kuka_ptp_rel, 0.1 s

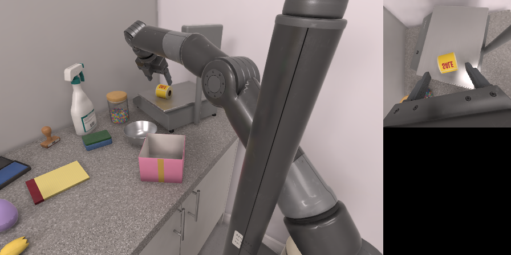R joints -79 47 7 44 -36 77 70, 272 763 1111, 52 17 -84, 30 -95 -1, 86. Camera -284 91 1414, 64 56 -52, 67 -74 5

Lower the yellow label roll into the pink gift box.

PTP_REL {A1 0.07, A2 -0.03, A3 0.09, A4 0.07, A5 0.16, A6 -0.01, A7 -0.13}
